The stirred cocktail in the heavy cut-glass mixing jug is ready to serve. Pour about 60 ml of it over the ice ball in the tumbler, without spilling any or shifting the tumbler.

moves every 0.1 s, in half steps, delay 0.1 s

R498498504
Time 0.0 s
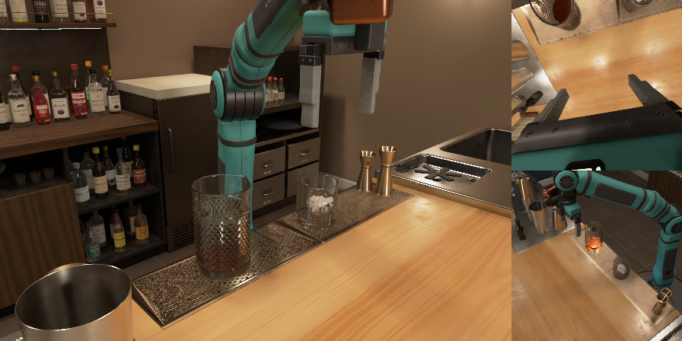C519 R527528386500600500574500568110

R493498506498500499500
R485498511497498497500
R464502520493496491500
R440504531489494485500
R413510542483490478500
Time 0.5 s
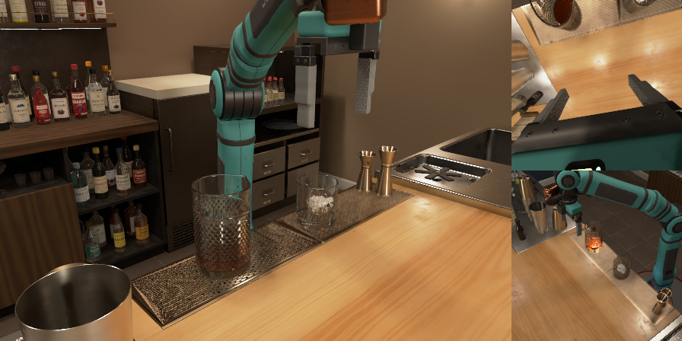C519 R525528387502600499573500568110

R396516554478488474500
R382526560475488470500
R379532563475486470500
R380538561474486470500
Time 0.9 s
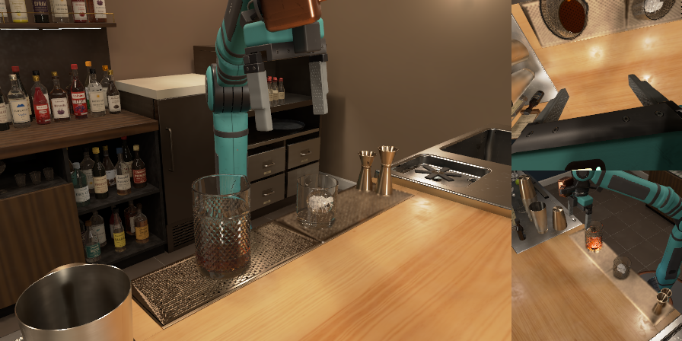C519 R511531393515598490569497572110

R386542557475486470500
R391544555475488470500
R399546551476488469500
R404548549474486468500
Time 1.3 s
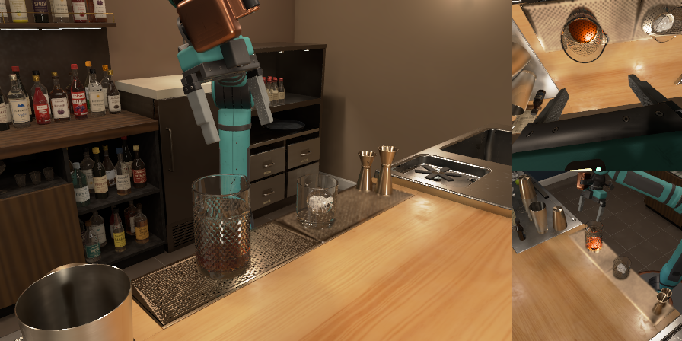C519 R492537402532592479562495578110

R409552547472486467500
R415554543471484464500
R429552536471484464500
R446548527471484464500
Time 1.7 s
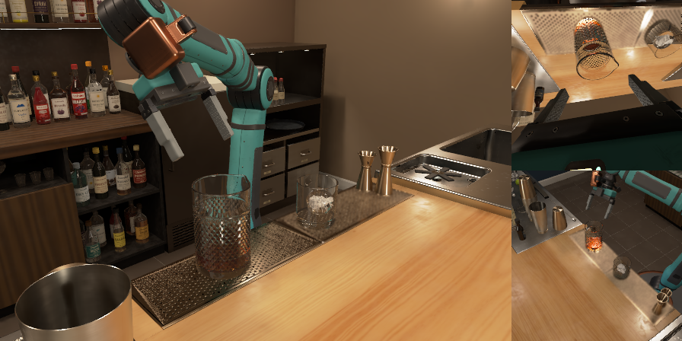C519 R478545409551581470555496583110

R467538517474486468500
R485528511478488474500
R496516505484492481500
R501508503488494487500
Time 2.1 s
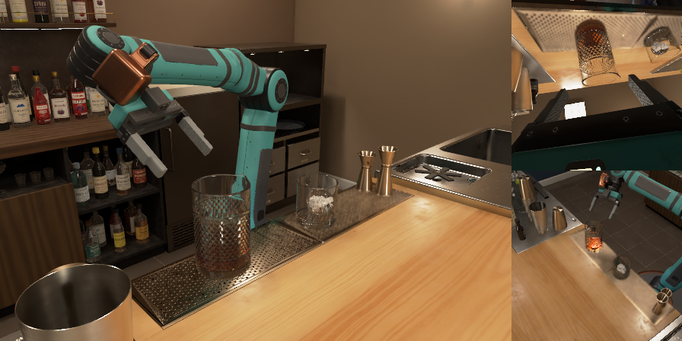C519 R472552412567566465548499588110

R502504501
hold
hold
hold
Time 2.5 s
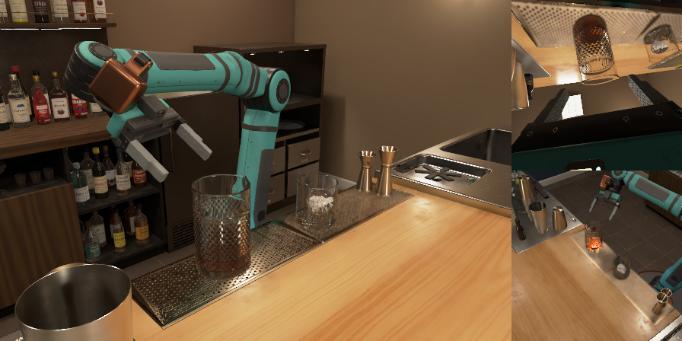C519 R472554412571560463546500589110

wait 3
R498496504
hold
hold
R506506500
R516518498
